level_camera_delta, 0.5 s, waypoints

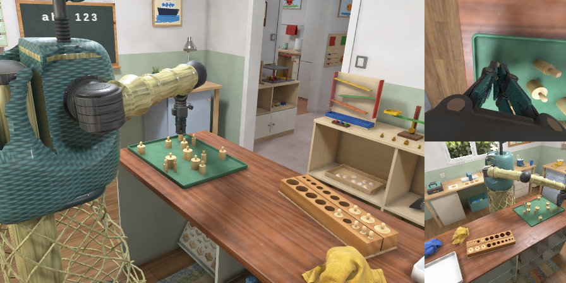R -157 659 1882, 1 100 0, 42 -1 -91, 5. Base. Camera 727, 1 36 93, 100 -3 0

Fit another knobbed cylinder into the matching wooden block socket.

R529432461500500500495 B500500500
